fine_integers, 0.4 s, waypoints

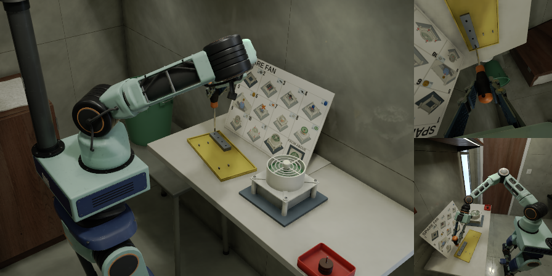R 539 171 208, 16 66 -73, -98 21 -2, 32. Base. Camera -381 -992 955, 51 67 -54, 80 -61 0
53927,17117,20777,-15648,19209,5900,3221,0,0,0

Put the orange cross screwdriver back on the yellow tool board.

50707,16753,19753,-17919,21895,3149,0,-23,13,0
